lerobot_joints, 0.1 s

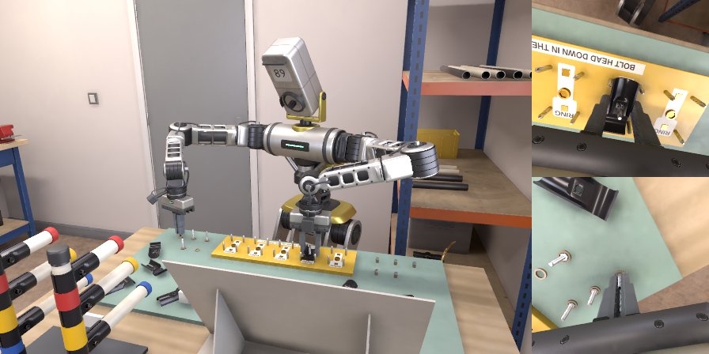R joints 98 45 -108 95 -86 77 -131, 473 -222 39, 0 0 -100, 0 -100 0, 4. L joints 104 57 -114 126 89 -76 -93, 350 212 42, 0 0 -100, -34 94 0, 32. Torso joints 403. Base. Camera 1233 743 582, -75 -59 -29, -61 79 -2
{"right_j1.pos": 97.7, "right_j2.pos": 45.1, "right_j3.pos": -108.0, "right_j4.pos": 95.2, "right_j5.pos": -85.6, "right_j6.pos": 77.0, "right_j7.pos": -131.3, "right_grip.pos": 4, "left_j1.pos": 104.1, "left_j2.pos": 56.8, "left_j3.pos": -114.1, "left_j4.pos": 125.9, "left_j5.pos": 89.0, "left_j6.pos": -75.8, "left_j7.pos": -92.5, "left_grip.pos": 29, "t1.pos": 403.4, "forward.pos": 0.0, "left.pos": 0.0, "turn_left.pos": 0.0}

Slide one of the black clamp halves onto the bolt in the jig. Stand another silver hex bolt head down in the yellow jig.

{"right_j1.pos": 97.7, "right_j2.pos": 45.1, "right_j3.pos": -108.0, "right_j4.pos": 95.2, "right_j5.pos": -85.6, "right_j6.pos": 77.0, "right_j7.pos": -131.3, "right_grip.pos": 0, "left_j1.pos": 104.1, "left_j2.pos": 56.8, "left_j3.pos": -114.1, "left_j4.pos": 125.9, "left_j5.pos": 89.0, "left_j6.pos": -75.8, "left_j7.pos": -92.5, "left_grip.pos": 40, "t1.pos": 403.3, "forward.pos": 0.0, "left.pos": 0.0, "turn_left.pos": 0.0}
